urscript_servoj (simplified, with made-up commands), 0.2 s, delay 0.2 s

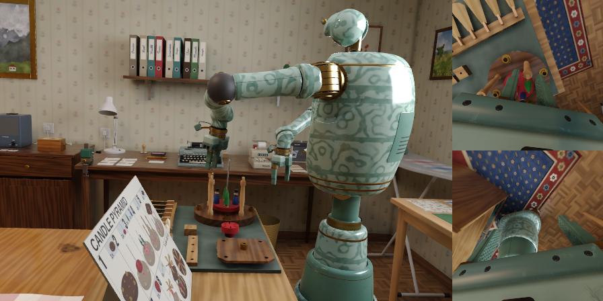R joints 75 36 -114 100 -132 71 -126, 370 -174 86, 0 1 -100, 0 -100 -1, 110. L joints 82 54 -102 109 92 -82 89, 432 265 200, 18 2 -98, 8 -100 -1, 32. Torso joints 454. Base. Camera -486 1351 483, 61 -78 -15, -78 -62 5
right: servoj([1.3115, 0.6248, -1.9872, 1.7527, -2.3020, 1.2355, -2.1960])
right: rq_move(0)
left: servoj([1.4371, 0.9370, -1.7793, 1.8970, 1.5972, -1.4291, 1.5473])
left: rq_move(182)
set_torso([0.454])
set_base([0.000, 0.000, 0.0000])

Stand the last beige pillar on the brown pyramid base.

left: servoj([1.5735, 1.0887, -1.7383, 2.0148, 1.7712, -1.5658, 1.5222])
